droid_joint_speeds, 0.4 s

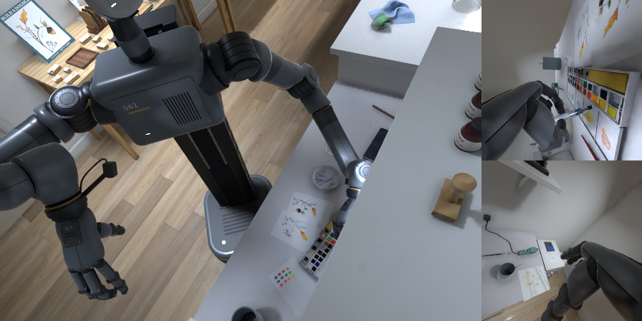R joints 76 69 -42 116 -107 94 -121, 494 -107 1258, 0 0 -100, 100 0 0, 96, tips 17 -13 122, 29 106 123, 6 107 125, -18 107 121. L joints -22 39 -3 75 -47 40 12, 440 421 798, 74 13 -66, -30 94 -15, 1, tips 17 -33 108, 25 -57 109, 6 -44 69, -13 -41 62. Torso joints 756. Base. Camera 710 230 1796, -56 -9 -82, 17 96 -22

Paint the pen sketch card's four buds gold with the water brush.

[0.00, 0.00, 0.00, 0.00, 0.00, 0.00, 0.00, 0.00, 0.000, 0.000, 0.000, 0.000, 0.000, 0.000, 0.000, 0.000, 0.000, 0.000, 0.000, 0.000, -0.03, 0.00, 0.01, 0.02, 0.01, 0.01, -0.01, 1.00, 0.000, 0.000, 0.000, 0.000, 0.000, 0.000, 0.000, 0.000, 0.000, 0.000, 0.000, 0.000, 0.000, 0.000, 0.000, 0.000]
